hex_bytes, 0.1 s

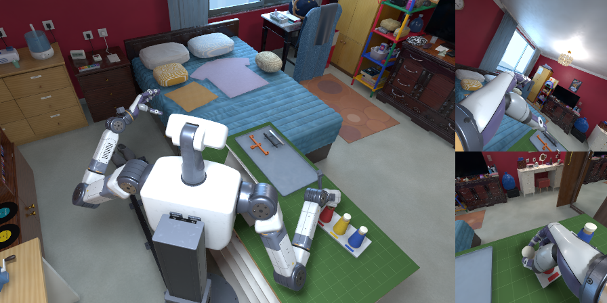R 510 1115 839, 7 76 64, 99 0 -11, 16, tips 15 24 124, 15 65 125, 6 45 63, -10 42 56, -22 41 51. L -296 812 1119, 95 16 28, 19 42 -89, 96, tips 15 12 123, 21 -106 124, 4 -106 125, -13 -107 122, -28 -104 102. Base. Camera 1276, 2 71 70, 100 -3 0

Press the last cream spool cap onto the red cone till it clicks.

7788587977E37F3817FE5800800800800800800800800800800800800800800800800800800800800800000800800800800800800800800800800800800800800800800800800
